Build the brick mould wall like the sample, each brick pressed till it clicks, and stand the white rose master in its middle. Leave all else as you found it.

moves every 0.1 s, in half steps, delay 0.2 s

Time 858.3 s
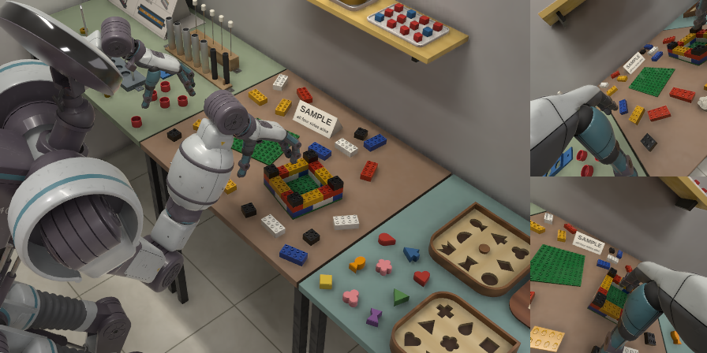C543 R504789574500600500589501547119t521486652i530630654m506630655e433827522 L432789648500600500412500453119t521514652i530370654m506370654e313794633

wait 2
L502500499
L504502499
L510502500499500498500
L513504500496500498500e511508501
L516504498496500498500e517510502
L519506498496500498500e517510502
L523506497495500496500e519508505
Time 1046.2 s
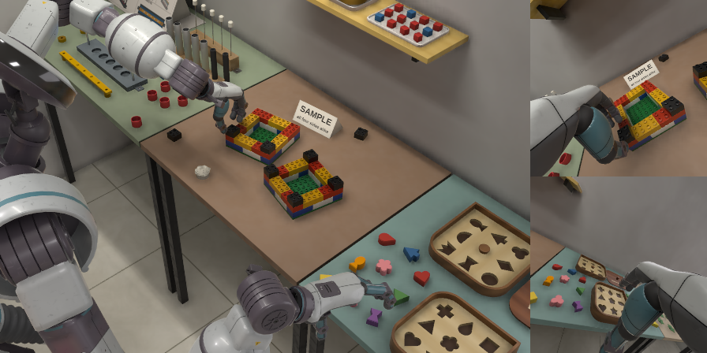C543 R546775444534593513587463533119t521486652i530630654m506630654e446825399 L476798629503600505438506421041t521472653i530411654m505411654e357716661

L392532527494508505500
L395536525492510506500
L401536523492510506500
L415530520494506505500
L432526517495504504500
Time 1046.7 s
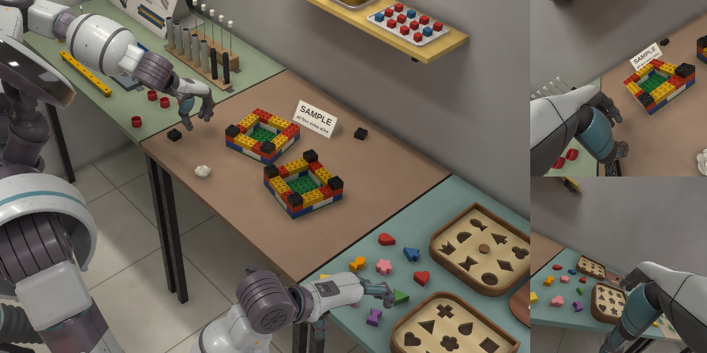C543 R546775444534593513587463533119t521486652i530630654m506630654e446825399 L449804635498600499432498427041t521473653i530411654m505411654e322725659

L459522512497504502500
L479518506
L493510500
hold
L500500500
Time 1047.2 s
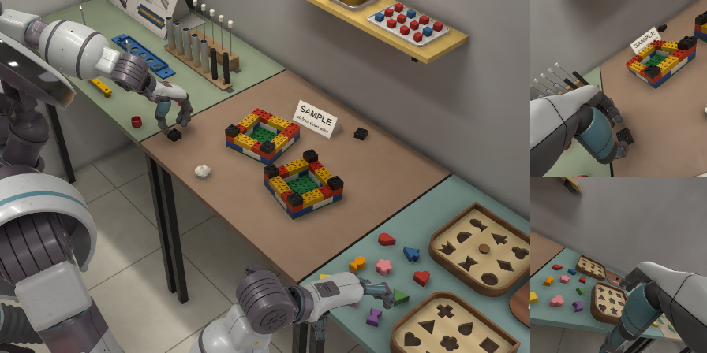C543 R546775444534593513587463533119t521486652i530630654m506630654e446825399 L436809639496600496429495429042t521473653i530411654m505411654e310728655

hold
hold
hold
L503510500
L504518499500498500500
L503524500
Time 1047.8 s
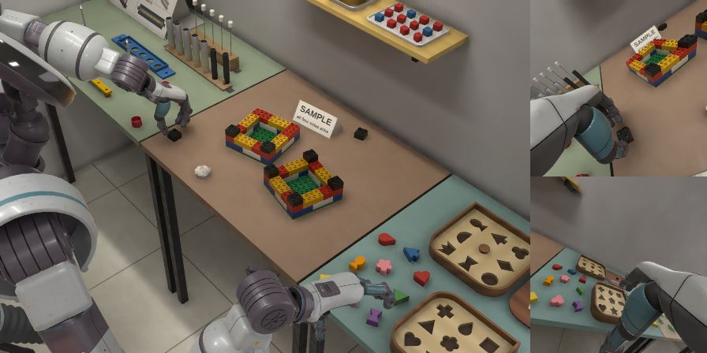C543 R546775444534593513587463533119t521486652i530630654m506630654e446825399 L436810639496600496429495429042t521473653i530411654m505411654e310728655

L501524502t500499500m501501500
L498518501t500496500i500504500m501505500
L500512500t500492500i500507500m500508500
Lt500490500i500510500m500510500
Lt500491500i500511500m500511500
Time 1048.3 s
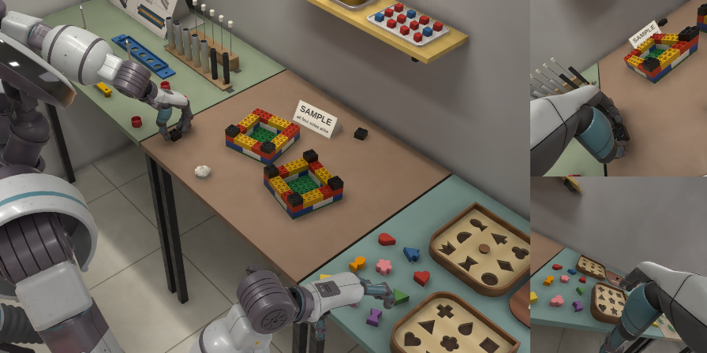C543 R546775444534593513587463533119t521486652i530630654m506630654e446825399 L436816639496600496430495429034t521469653i530414654m506415654e312728656

Lt501499500i500501500m500500499
Lt502487497i500505498m500502498
Lt503476492i499511495m500505496
Lt502474492i499515495m500508497
Lt502474492i499518495m501511497
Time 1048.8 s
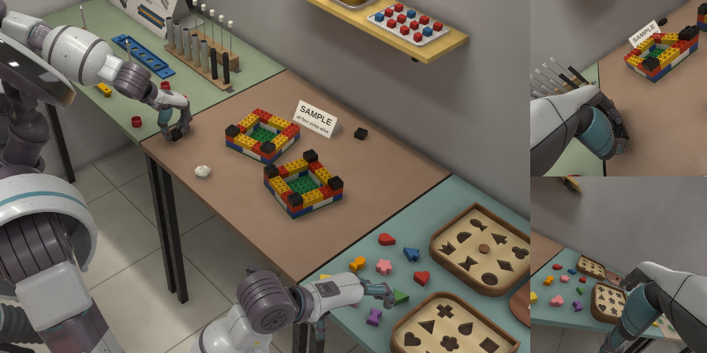C543 R546775444534593513587463533119t521486652i530630654m506630654e446825399 L436816638496600496430495429028t522466653i530418654m506418654e312728656

L504492502
L514482505
L537476509500498500500e537484512
L561474514500496500500e566474520
L587472521500496500500
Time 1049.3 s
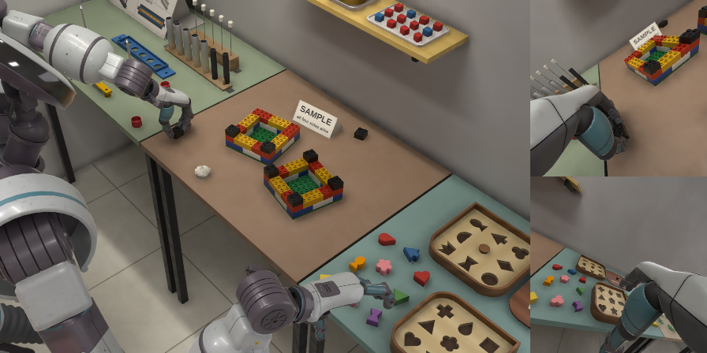C543 R546775444534593513587463533119t521486652i530630654m506630654e445825399 L440813639496600496430495428026t522465653i529418654m506419655e315727657

L601474526500494500500
L608472526500494500500
L608472526502494499500e605472512
L608472528502494499500e605470505
L608472528502494499500e601474500
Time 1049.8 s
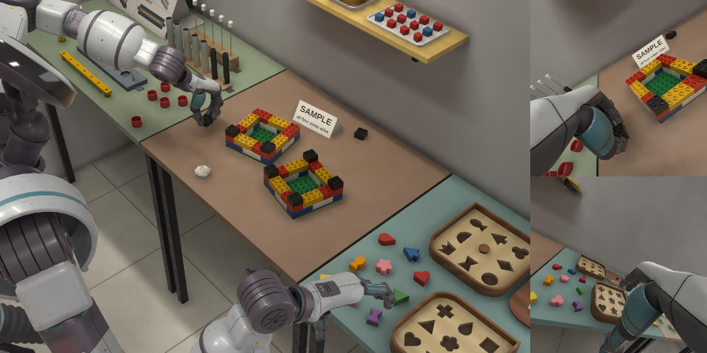C543 R546775445534593513587463533119t521486652i530630654m506630654e446825399 L466806646496600496434494425026t522465653i529418654m506419655e342720662

L609472527502494499500e600480496
L605476525e597482491
L591488523502496499500e585490490
L574500521503496498500e570498489
L545514513e545502493
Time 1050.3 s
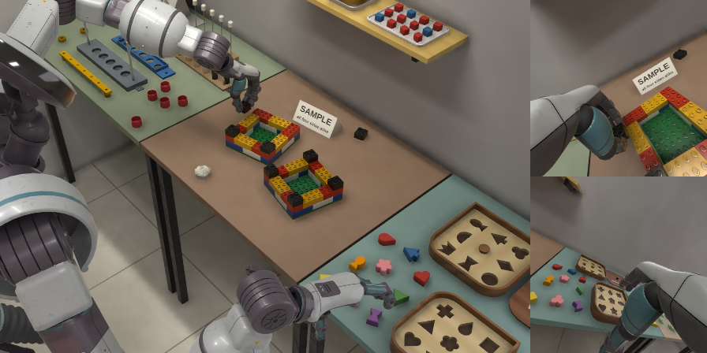C543 R546775444534593513587463533119t521486652i530630654m506630654e446825399 L493800653496600496438494422026t522465653i529418654m506419655e368714660

L519520505502498499500e522508496
L502514503
hold
hold
hold
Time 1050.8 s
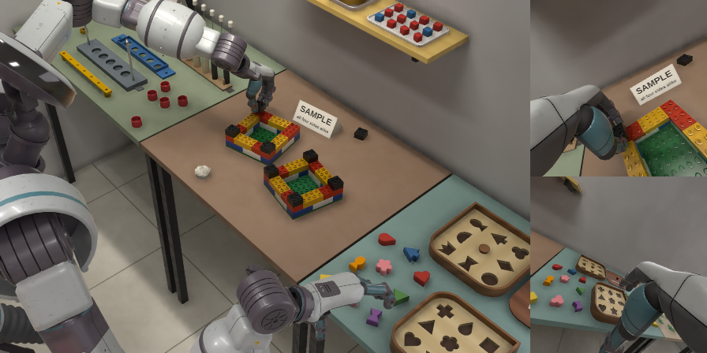C543 R546775445534593513587463533119t521486652i530630654m506630654e446825399 L500803655496600496439495421026t522465653i529418654m506419655e375715659

Lt501475492m500510496
hold
L499502498
L499506496502502499500
L499506496
L499506498
L498504501
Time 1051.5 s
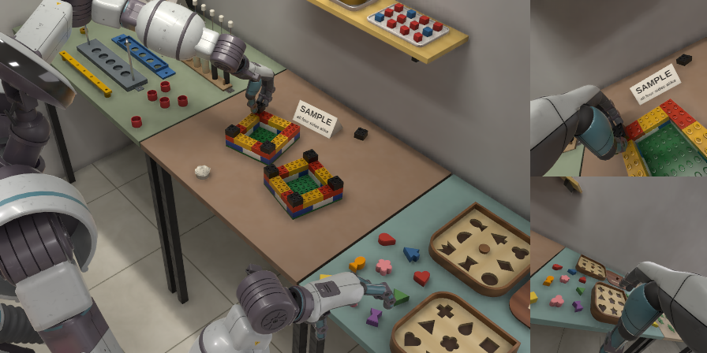C543 R546775444534593513587463533119t521486652i530630654m506630654e446825399 L500804654497600497438496421026t521465653i529418654m506419654e375716659

L500504503
hold
L499502498
hold
L503502500
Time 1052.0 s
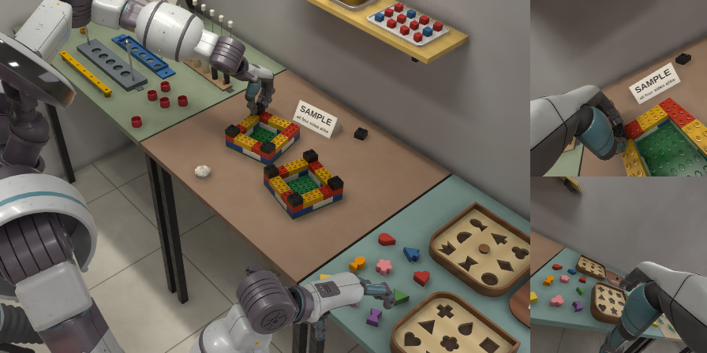C543 R546775444534593513587463533119t521486652i530630654m506630654e446825399 L500805654497600497438496421026t521465653i529419654m506419654e374716659

hold
L498502501
L497506502
L500516500
L500526500
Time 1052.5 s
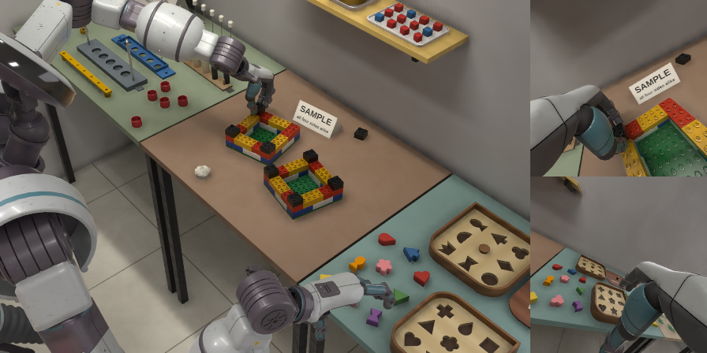C543 R546775444534593513587463533119t521486652i530630654m506630654e446825399 L499805654497600497438496421026t521465653i529419654m506419654e374717659

L500536500
L500540500t503474492
hold
hold
hold
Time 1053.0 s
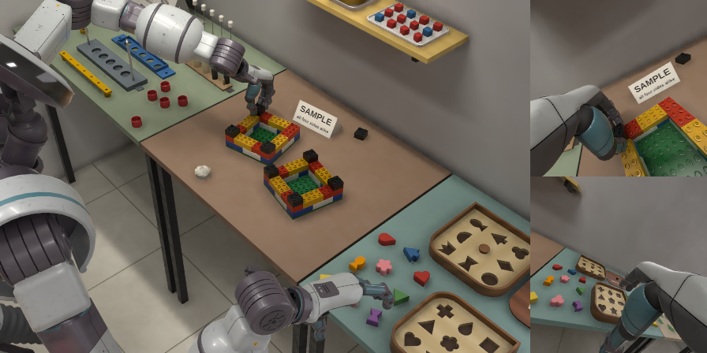C543 R545775444534593513587463533119t521486652i530630654m506630654e445825399 L500806654498600497438496421026t520465653i529419654m506419654e375718659

hold
L498522501t502487497i500509498m500505499e500498500
L498508501t500501500i500501500m500501500
L500504500i500499500m500499500
L499502498
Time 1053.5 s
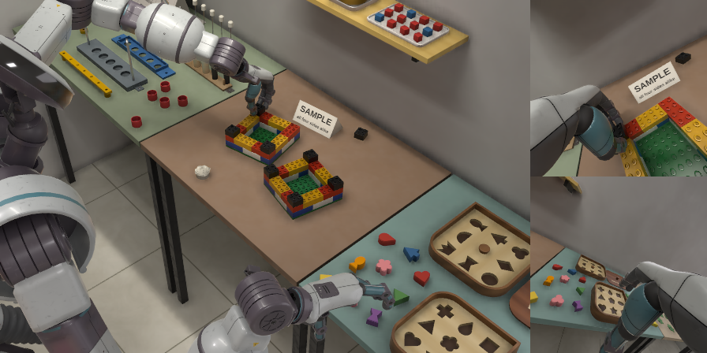C543 R545775444534593513587463533119t521486652i530630654m506630654e445825399 L500806654497600497438496421026t520465653i529419654m506419654e375717659

L499498498t500499500i500499500m500499500
L500490500t500501500i500499500m500499500
L503476500502496496500t500502500i500498500m500498500
L504464502505492494500t501500500i501500500m500501500
L502472503t501500500m500505500
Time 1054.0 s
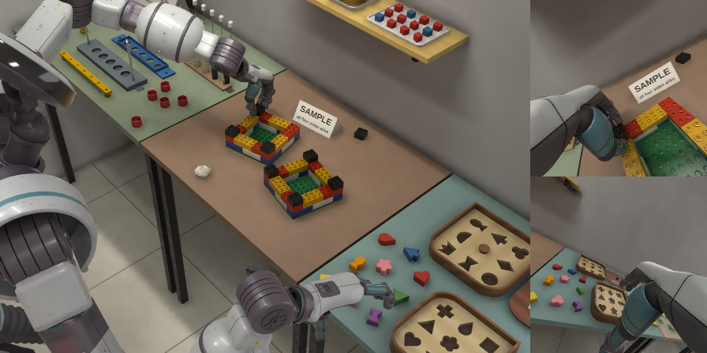C543 R546775444534593513587463533119t521486652i530630654m506630654e446825399 L500804654497600497438496421031t520468653i529417655m505417654e374716659

L501484502i501500500m500509500
Lt501496500i500503500m500501500
Lt502485497i500510498m501502499
Lt500498500i500503500m500502500
Lt500499501i500503500m500504500
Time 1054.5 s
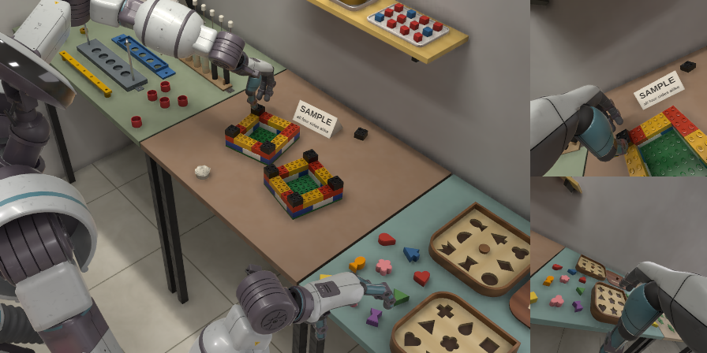C543 R546775444534593513587463533119t521486652i530630654m506630654e446825399 L500799654500600500441500419027t521466653i530418655m505422654e374715659

Lt499502502i500502501m500504501
Lt500498501m500504500
Lt500495500i500504500
L500502500t500494500i500504500
L500504500t501489497i500507498m500503499
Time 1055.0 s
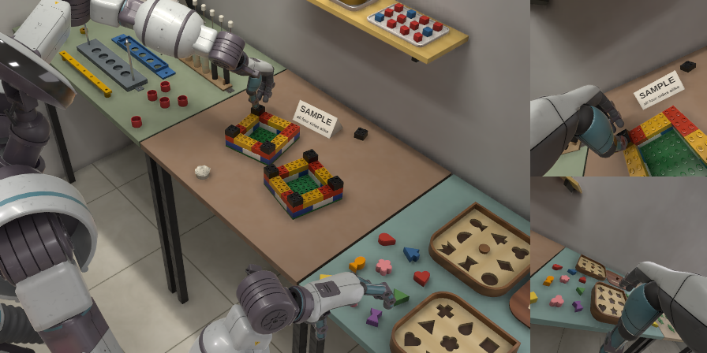C543 R546775444534593513587463533119t521486652i530630654m506630654e446825399 L500799654500600500441500419015t522461653i530424655m506427655e374715659

L500508500t500499500i500501500m500500501
L500510500t499500500i500500501m500499500e504496499
L500518500t499503501i500498501
L500524500
L498530501
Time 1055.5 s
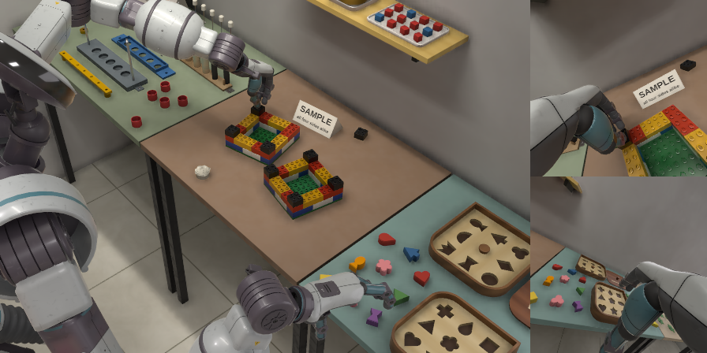C543 R546775444534593513587463533119t521486652i530630654m506630654e446825399 L500801654500600499441500419007t522455653i530428654m506428655e374715659

L500538503t501502501
L497538502508500497500
L496538501514500492500t502503502
L496540501512498493500t502504502m500501500
hold
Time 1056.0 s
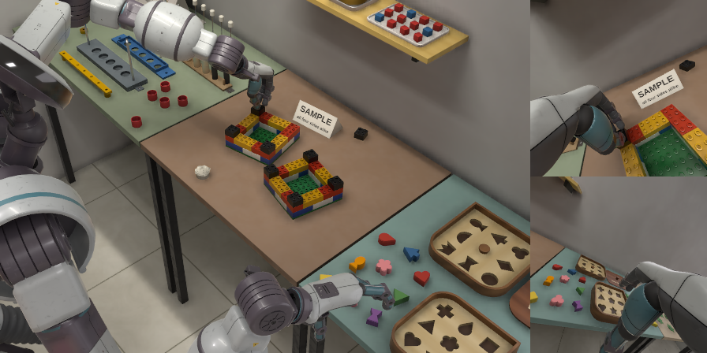C543 R545775444534593513587463533119t521486652i530630654m506630654e445825399 L500801654502600501441502419006t520454652i530428654m506427654e374716659

L500540507t503506502
Lt504507503
L500538507t504508503
L502526506m500502500
L504512505t505509503e504498499
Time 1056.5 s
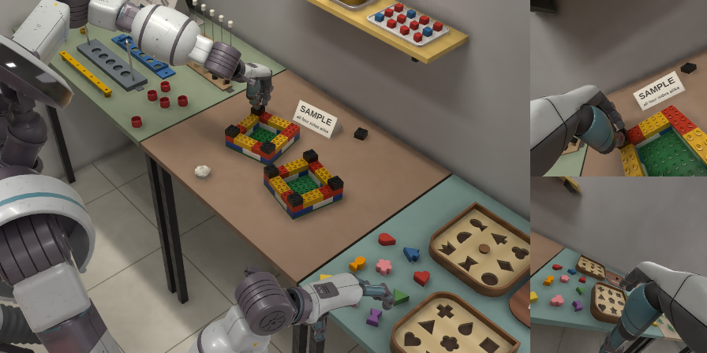C543 R545775444534593513587463533119t521486652i530630654m506630654e445825399 L500801653505600506441508419005t520453652i530428654m506427655e374717659

L505498504t505509503m500501500e502488499
L504486499498500501500t505508502
L508480497m500499500
L516478495t499499499
L545484490498500501500t497499498i500496500m500495500
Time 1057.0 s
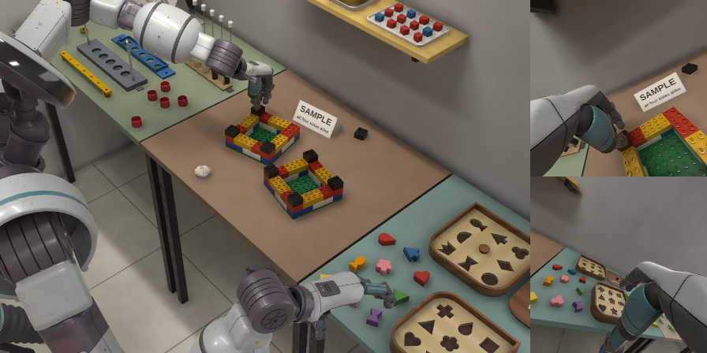C543 R546775445534593513587463533119t521486652i530630654m506630654e445825399 L501800654504600505441507419012t524461655i530428654m506429655e374715659

L575494486497498502500t497502498i500493500m500492500
L598502483497498502500t498507499i500490500m500490500e596496471
L610506479497498502500t499510500i500489500m500489500e609498462
L613504476497498502500t499509500i500490500m500490500e611502455
L612504475497498502500t500506500e609506449
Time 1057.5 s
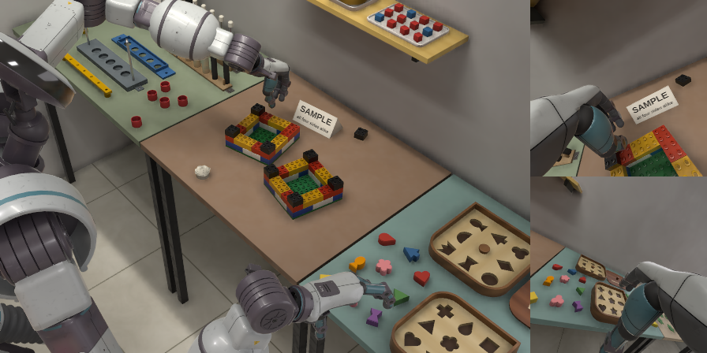C543 R546775445534593513587463533119t521486652i530630654m506630654e446825399 L518797650502600503442504419025t522465653i530420654m506419654e394714653

L611504478497498502500e607512443
L611506478498496501500e605518437
L614504478497496500500e605524430
L613508476497498502500e602528419
L613508479498498501500e605530407
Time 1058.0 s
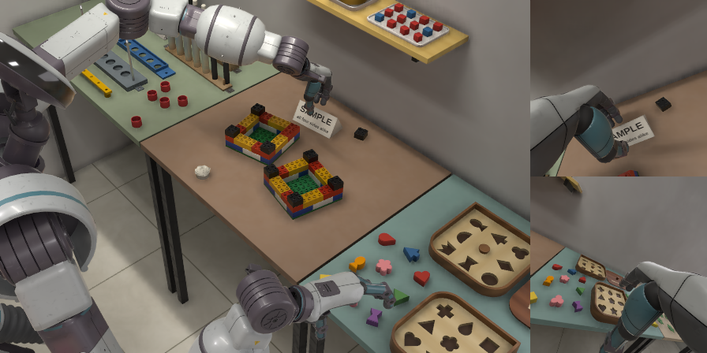C543 R546775445534593513587464533119t521486652i530630654m506630654e446825399 L548799644499600499444498417041t521472653i530412654m506411655e423718637

L608516480498498501500e604542395
L588534483e589550402
L566550487499498498500e569552412
L535546496
L511534501
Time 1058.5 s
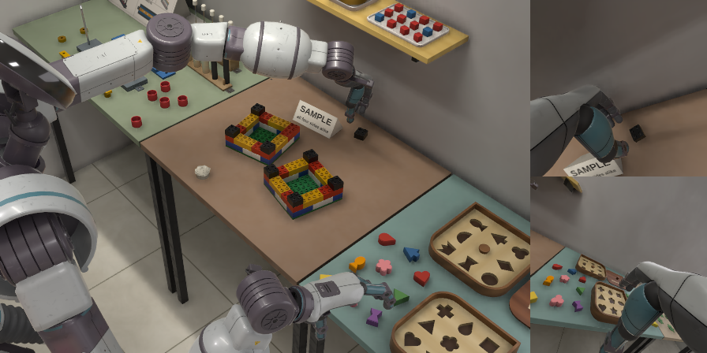C543 R546775444534593513587464533119t521486652i530630654m506630654e446825399 L574804638496600495446494416041t521472653i530412654m506411655e449729611

L498516504503500498500
L497506502
hold
hold
L502512499
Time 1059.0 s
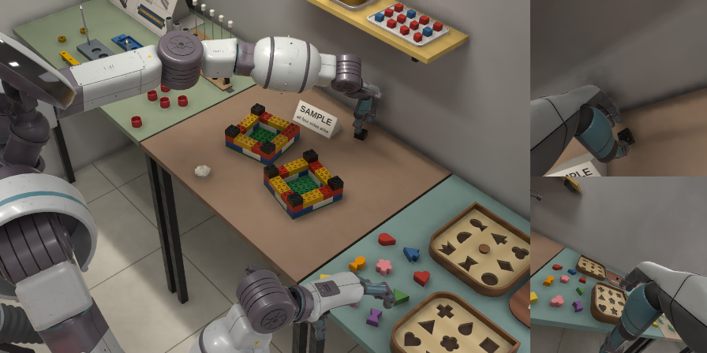C543 R546775445534593513587463533119t521486652i530630654m506630654e446825399 L577810637497600495446494416041t521472653i530412654m506411655e450732608

L502520496500498500500
L502528496
L500526497t500497500i500501500m500502500
L500522500t500494500i500505500m500505500
L500514500t500491500i500508500m500509500
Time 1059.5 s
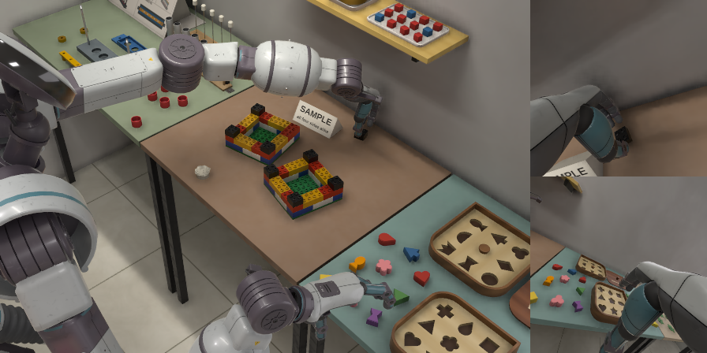C543 R546775444534593513587463533119t521486652i530630654m506630654e446825399 L577814637497600495447495415041t521472653i530412654m506411655e451734607

L500508500t500489500i500510500m500510500
Lt500497500i500504500m500504500
Lt501491497i500504498m500501498
Lt502480493i499510496m501504497
Lt503473491i499515495m501507497
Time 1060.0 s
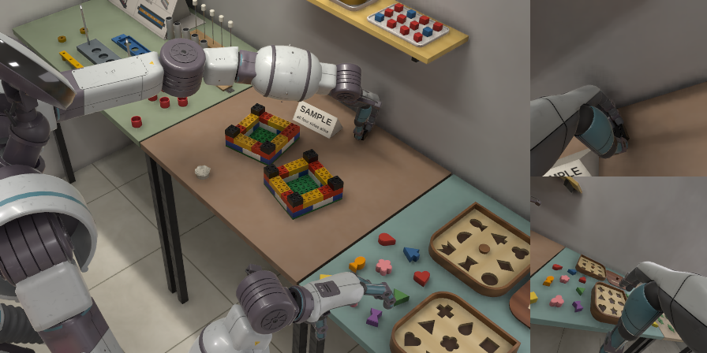C543 R546775444534593513587463533119t521486652i530630654m506630654e446825399 L577817637497600495447495415028t521467654i530418655m505418655e451736606

Lt502475492m501508497
L500498500t502475492i500518495m500510497
L500490500
L500476500
L500454500
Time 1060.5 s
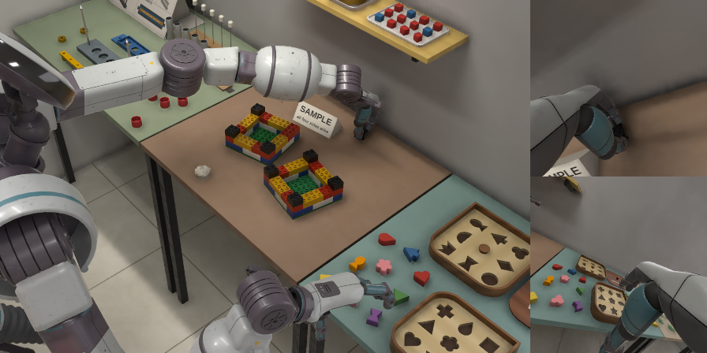C543 R546775444534593513587463533119t521486652i530630654m506630654e446825399 L577817637497600495447495415026t522464652i530418654m506417654e451736606

L496434501
L472426499e466440551
L442432499498502501500e441432581
L412456500498504501500e416442600
L392482497498506501500e402458603
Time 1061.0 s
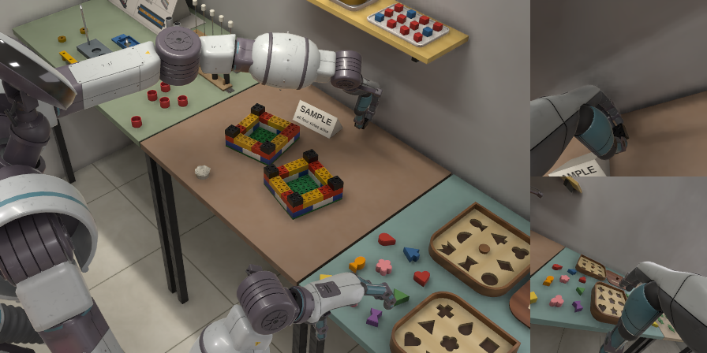C543 R546775444534593513587463533119t521486652i530630654m506630654e446825399 L574803636497600496447495415026t522464653i530418654m506418654e444724617

L384502496e398470594
L385504495498504501500e401476581
L385506495497506502500e399480572
L388508495497506502500e406488562
L403512499e423494547
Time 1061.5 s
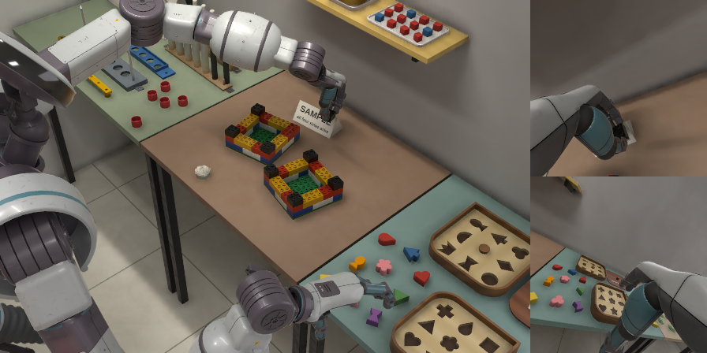C543 R546775445534593513587463533119t521486652i530630654m506630654e446826399 L546798636498600497443496418026t522464653i530418654m506418654e417715641

L425522497498502504500
L456526498
L480524497498502501500
L494516499
hold
